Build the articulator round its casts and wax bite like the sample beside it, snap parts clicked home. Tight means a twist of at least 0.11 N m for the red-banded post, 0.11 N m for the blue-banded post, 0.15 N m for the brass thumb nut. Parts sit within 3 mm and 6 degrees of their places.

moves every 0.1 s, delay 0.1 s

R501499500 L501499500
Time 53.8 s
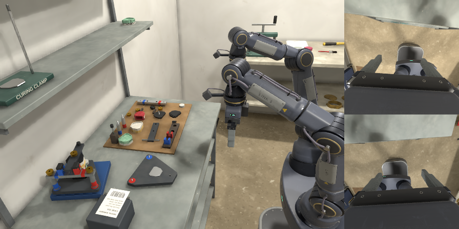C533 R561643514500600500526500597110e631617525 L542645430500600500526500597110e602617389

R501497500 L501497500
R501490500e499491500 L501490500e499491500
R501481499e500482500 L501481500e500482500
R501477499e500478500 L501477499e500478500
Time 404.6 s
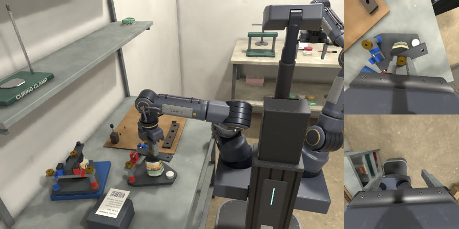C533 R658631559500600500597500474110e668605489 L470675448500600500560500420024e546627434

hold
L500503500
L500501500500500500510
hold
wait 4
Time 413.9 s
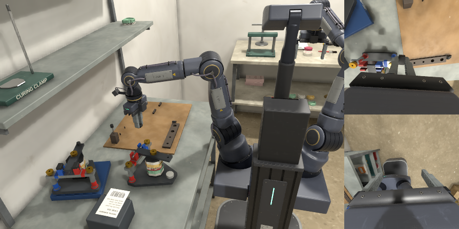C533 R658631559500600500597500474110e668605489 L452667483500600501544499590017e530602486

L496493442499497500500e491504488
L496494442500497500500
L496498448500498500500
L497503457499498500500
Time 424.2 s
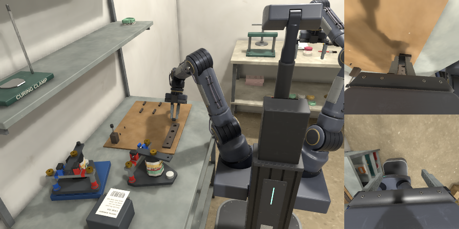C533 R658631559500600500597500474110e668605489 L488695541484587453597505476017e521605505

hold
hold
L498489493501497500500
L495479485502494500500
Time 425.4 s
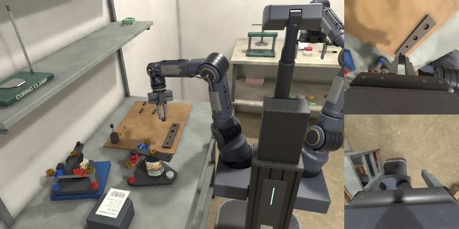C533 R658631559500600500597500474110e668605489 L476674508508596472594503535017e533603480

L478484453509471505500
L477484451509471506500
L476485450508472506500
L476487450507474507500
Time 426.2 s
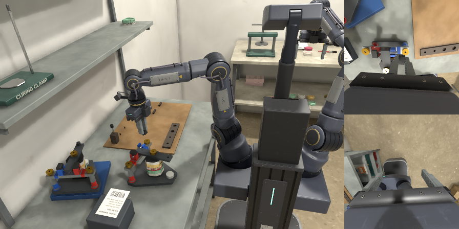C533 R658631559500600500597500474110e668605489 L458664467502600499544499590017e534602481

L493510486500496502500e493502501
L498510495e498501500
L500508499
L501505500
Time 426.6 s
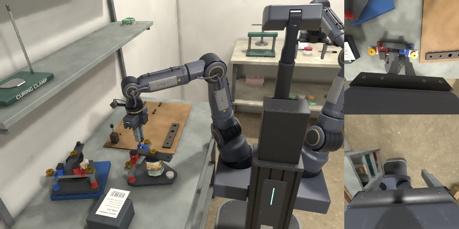C533 R658631559500600500597500474110e668605489 L456668462500600500539500592017e531603482

L500503500
hold
L501500499
L501500499
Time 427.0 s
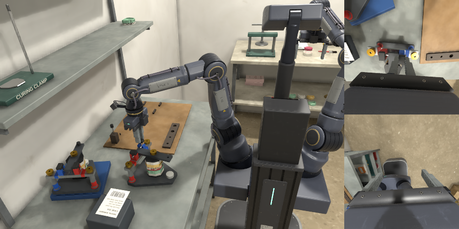C533 R658631559500600500597500474110e668605489 L455669462500600500539500592017e531603482

hold
hold
L500502500
L500505500
L501506500
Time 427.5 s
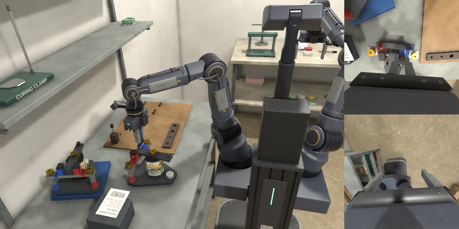C533 R658631559500600500597500474110e668605489 L455670462500600500539500592017e531603482

L501505499
L500504499
L500504499
L500503500
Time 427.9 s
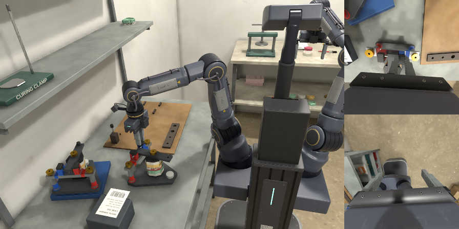C533 R658631559500600500597500474110e668605489 L456672462500600500539500592017e530603482

hold
hold
L500504500
L501507500
L501510500
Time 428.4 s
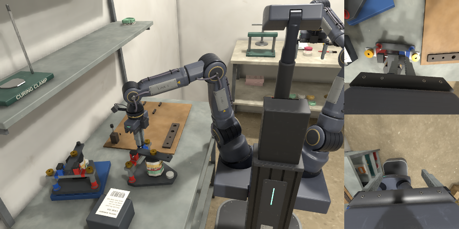C533 R658631559500600500597500474110e668605489 L456673462500600499539501592017e530603482

L500513500
L500515500
L500515500
L500515500
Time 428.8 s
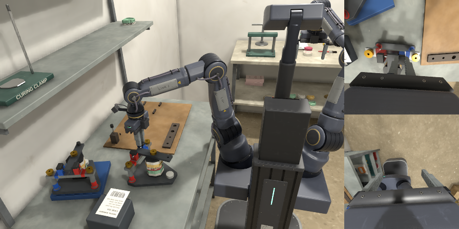C533 R659631559500600500597500474110e668605489 L456673462499600500539501592017e530603481

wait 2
L500511500
L501507500
L501502500
L501499500
L501498500
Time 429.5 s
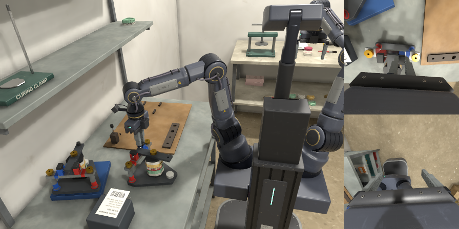C533 R658631559500600500597500474110e668605489 L456673462500600500539501592017e531603481

hold
hold
Re496499499 L501499500500500500500
hold
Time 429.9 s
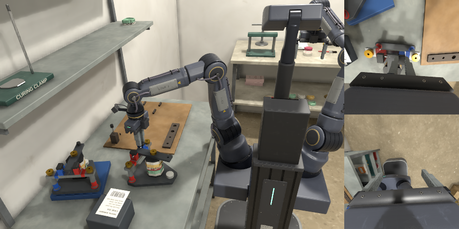C533 R658630559500600500597500474110e668605489 L456673462500600500539501592017e531603481

hold
hold
L501499500500500500500
hold
hold
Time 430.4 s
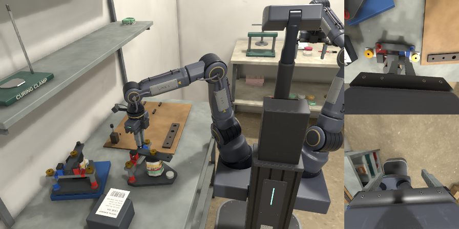C533 R658630559500600500597500474110e667605489 L456673462499600499539501592017e531603482

hold
L501499500500500500510
L501499500500500500509
hold
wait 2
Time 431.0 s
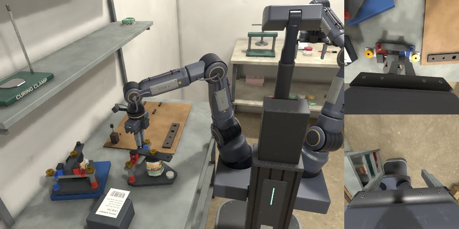C533 R658630559500600500597500474110e667605489 L456673462499600499539501592019e531603482

L500500499
L499497500
L497486504501499500500
L492476510502498502512
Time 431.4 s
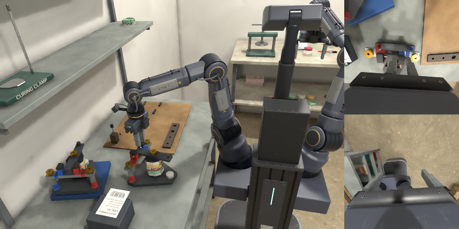C533 R658631559500600500597500474110e667605489 L456672462499600499539501592026e531603482

L480477523503496506500
L469483537504494510500
L462490546505492513500
L459494549505490515500
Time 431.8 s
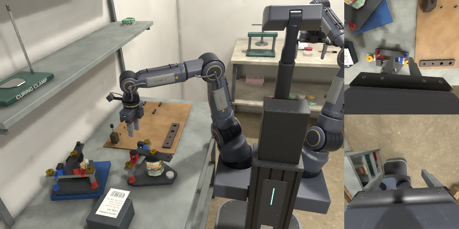C533 R658631559500600500597500474110e667605489 L447664472491600503534500594038e529603485

L458498549505489517500
L457501549505489517500
L461505545504490515500
L464510541503492513500
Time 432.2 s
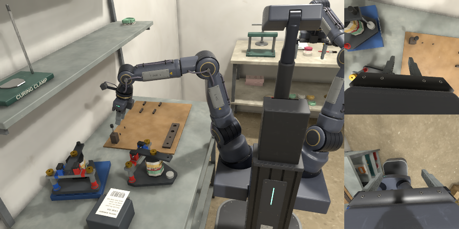C533 R658631559500600500597500474110e667605489 L428662492467594506519500598038e525603493

L473515530502494510500
L482517520501496507500
L492515508
L498512501
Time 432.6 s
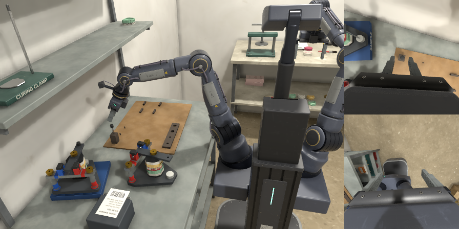C533 R658631559500600500597500474110e667605489 L416668506454588504509500600038e521605504

L500508498
L501505499
hold
L500500499
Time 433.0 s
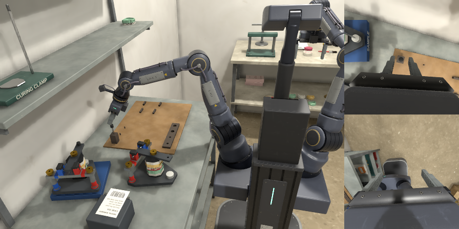C533 R658631559500600500597500474110e667605489 L415673507453588504509500600038e520606506

hold
hold
L501500499
hold
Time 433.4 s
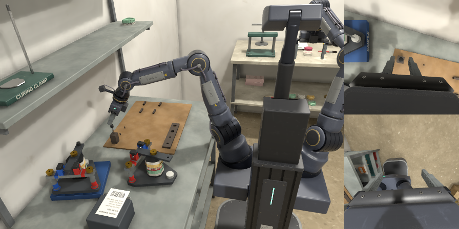C533 R658631559500600500597500474110e667605489 L415673507453588504509500600038e520606507

hold
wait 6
L502505498500500501490
L502511498
L502513499
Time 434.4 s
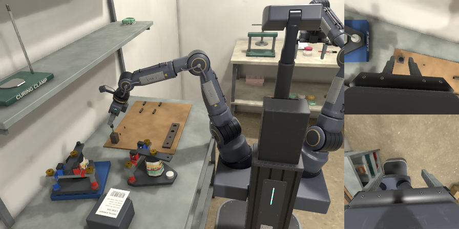C533 R658631559500600500597500474110e667605489 L415674507452588504509500600038e520606506

L501511499
L501507499
hold
L500500499
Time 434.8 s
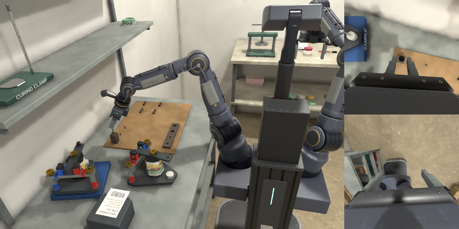C533 R658631559500600500597500474110e667605489 L416679507452588504509500600028e519606507

L500500499501500500481
hold
L501499499500500500500
hold
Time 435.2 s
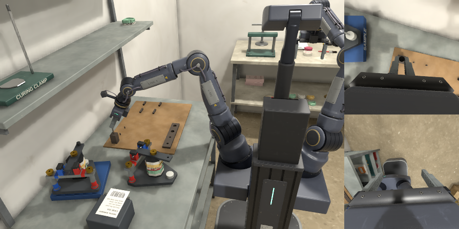C533 R658631559500600500597500474110e667605489 L415679507452588505509500600014e519607508

L501498499500500500494
L501492499
L501485499
L501478499
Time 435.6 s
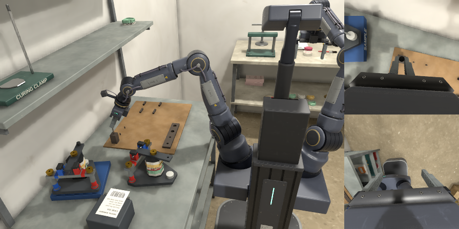C533 R658631559500600500597500474110e667605489 L416678507452588504509500600014e519606507

L500473499
L500470499
L501472499
L501482499
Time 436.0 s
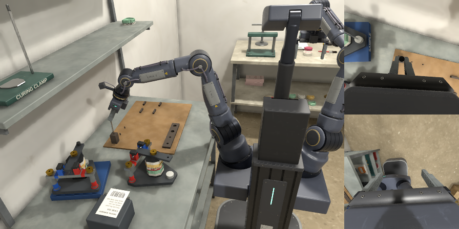C533 R658631559500600500597500474110e667605489 L416667507452588504509500600014e521605503

hold
hold
hold
hold
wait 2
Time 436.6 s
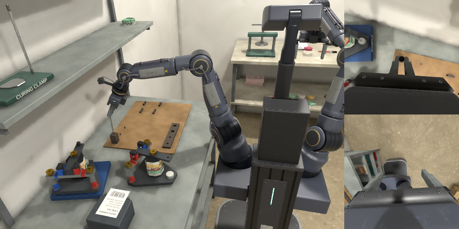C533 R658631559500600500597500474110e667605489 L416663507452588504509500600014e522605501

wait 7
L504487496e504499501
L509474491
L520465479
L531464470
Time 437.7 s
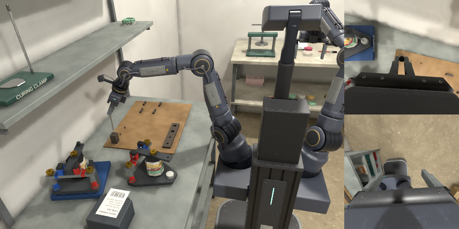C533 R658631559500600500597500474110e667605489 L418658505452588504509500600014e523604501

L537472463
L539480459
L542484456500499500500
L543487457
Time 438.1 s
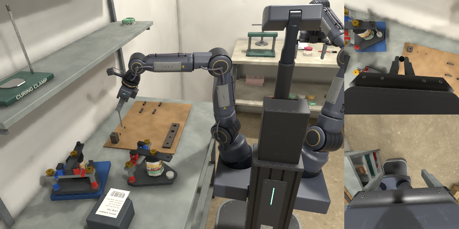C533 R658631559500600500597500474110e667605489 L434647489451587505509500600014e538601490

L543489456500499499500
L543492457500499499500e537503485
L543494456
L543495456500499500500
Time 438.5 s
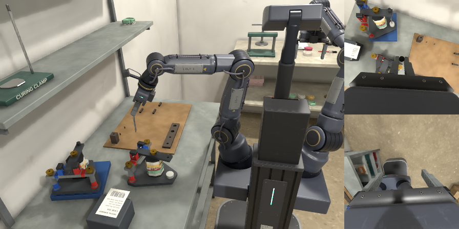C533 R658631559500600500597500474110e667605489 L454642471452587504508500600014e556602481

L543498456500499499500
L542500457e530509494
L540502459e524506504
L536505464e519504509
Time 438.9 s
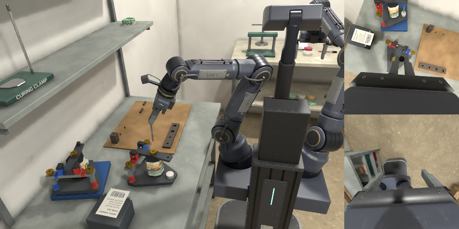C533 R658631559500600500597500474110e667605489 L473642453452587504507499600014e571605476

L528510471e512501512
L519513479e508501509
L510513489500499500500
L504512496
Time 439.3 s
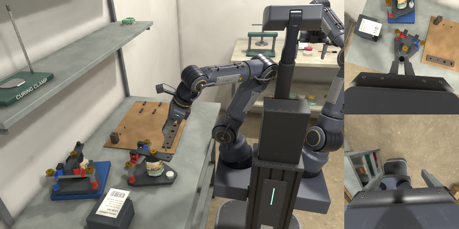C533 R658631559500600500597500474110e667605489 L484646442452587504507499600014e577606480

L500509499
L499505500
L499503500
hold
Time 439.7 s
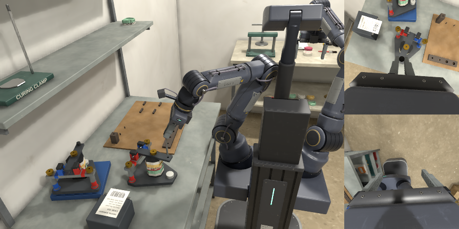C533 R658631559500600500597500474110e667605489 L484649442452587503506499600014e579607480

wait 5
L499501500
hold
hold
hold
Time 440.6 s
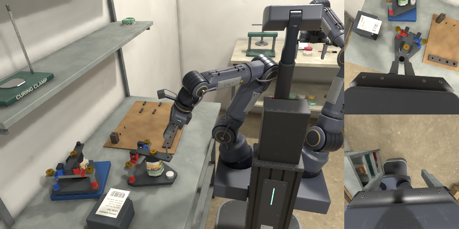C533 R658631559500600500597500474110e667605489 L484650442452587503506499600014e579607480

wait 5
L500501499
L500503500
L500504500
L500505500
L500506499
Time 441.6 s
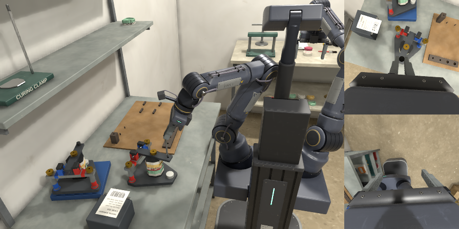C533 R658631559500600500597500474110e667605489 L484651442452587503506499600014e579607480

L500506500
L500505500
L500504500
hold
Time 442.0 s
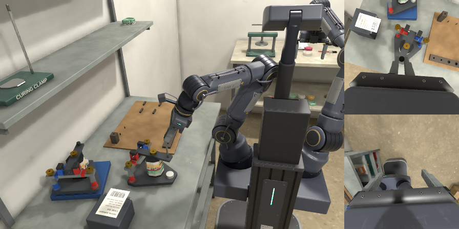C533 R658631559500600500597500474110e667605489 L484654442452587503506499600014e579607480

hold
hold
L499505499
L499511500
L499517500
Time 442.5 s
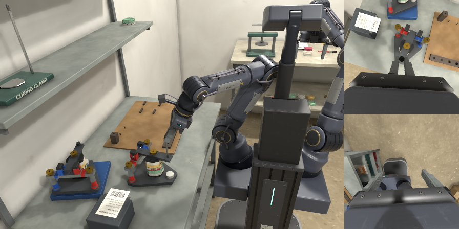C533 R658631559500600500597500474110e667605489 L484655442452587503506499600014e579607480

L500520500e497497506
L500522500e493495511
L500523500
L500521499
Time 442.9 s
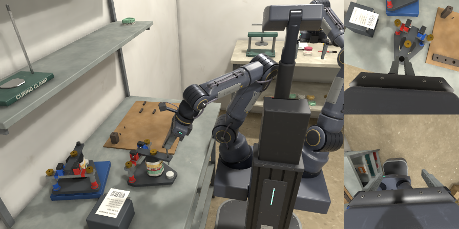C533 R658631559500600500597500474110e667605489 L484663442452587504506499600014e578606482

L500518499
L500515499
L500511500
L500507500
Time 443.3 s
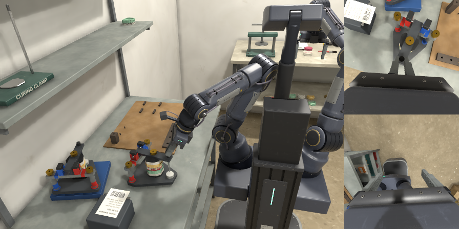C533 R658631559500600500597500474110e667605489 L484672442452587504506499600014e578607480

L499505499
hold
hold
hold
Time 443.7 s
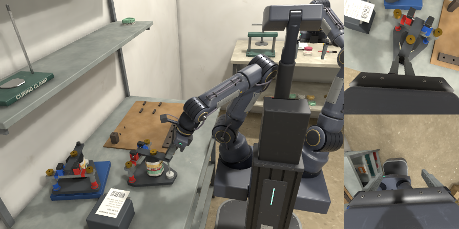C533 R658631559500600500597500474110e667605489 L484674442452587503506499600014e577607480

L500500500500500500510
hold
hold
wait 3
L500494500499500499500
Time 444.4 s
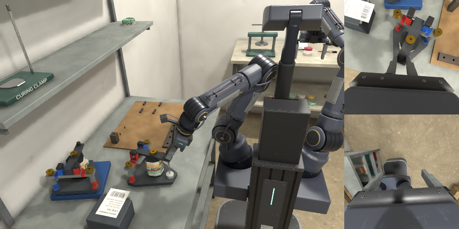C533 R658631559500600500597500474110e667605489 L484674442452587503506499600024e578607480

L501483500499500497500
L503471500499500491500
L507464502499500483500
L512461505498500477540
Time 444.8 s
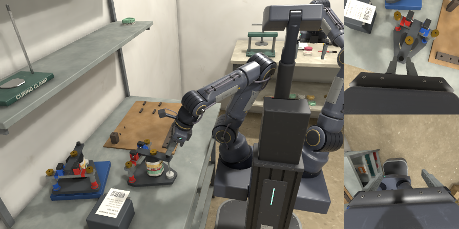C533 R658631559500600500597500474110e667605489 L485667442457590502506500600024e575605482

L517460509498500474540
L520466512498500476540
L521477513499500483540
L517487511499500489540
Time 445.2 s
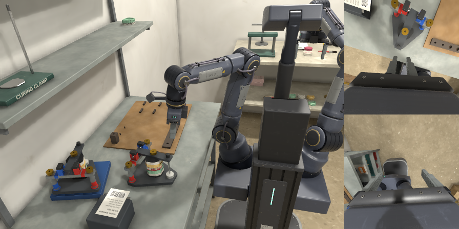C533 R658631559500600500597500474110e667605489 L491651446490600500506500600024e562601488

L509495505500500495533
hold
L500500499
hold
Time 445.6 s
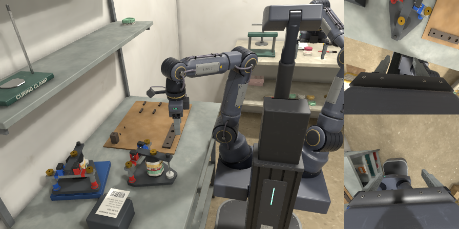C533 R658631559500600500597500474110e667605489 L496647449500600500506500600069e561601490

hold
hold
hold
hold
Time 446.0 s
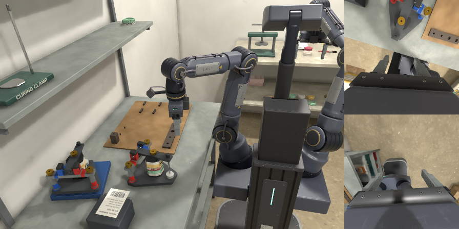C533 R658631559500600500597500474110e667605489 L496647449500600500506500600070e561601490

hold
hold
hold
hold
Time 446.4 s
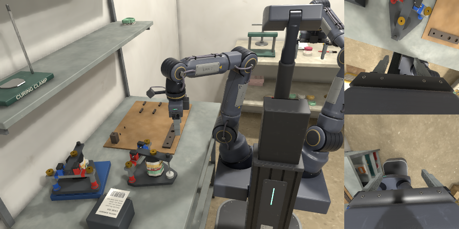C533 R658631559500600500597500474110e667605489 L496647449500600500506500600070e561601490

done
